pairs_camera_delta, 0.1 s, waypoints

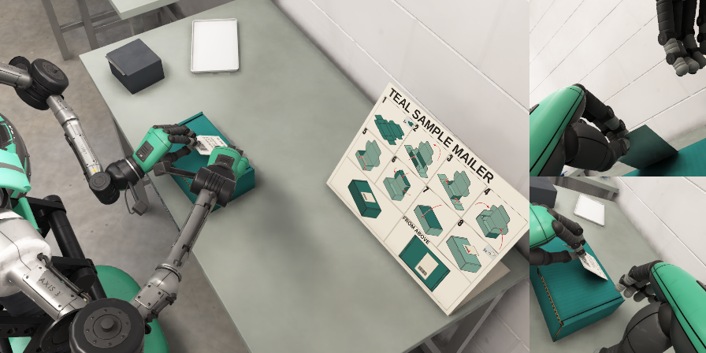R -100 5 1201, -11 42 90, 25 -87 43, 75, tips 15 1 125, 20 92 126, 4 92 125, -12 93 122, -27 94 107. L -165 -74 1302, 71 -13 69, -34 80 50, 0, tips 15 -42 123, 21 -51 125, 5 -53 125, -13 -47 121, -28 -50 109. Base. Camera 1947, -1 -61 -79

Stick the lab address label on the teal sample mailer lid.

R: position x=+0 y=+0 z=+1 rotation rx=-0.3 ry=+0.3 rz=+0.4 grip=+1 thumb thumb_x=+0 thumb_y=+0 thumb_z=+0 index index_x=+0 index_y=+0 index_z=+0 middle middle_x=+0 middle_y=-1 middle_z=+0 ring ring_x=+0 ring_y=+0 ring_z=+0 little little_x=+0 little_y=+0 little_z=+1 | L: position x=-12 y=+21 z=+12 rotation rx=+0.4 ry=+0.0 rz=+0.0 thumb thumb_x=+3 thumb_y=-13 thumb_z=-5 index index_x=-1 index_y=+11 index_z=-5 middle middle_x=+0 middle_y=+4 middle_z=-2 ring ring_x=+0 ring_y=+0 ring_z=+0 little little_x=+0 little_y=-1 little_z=+0
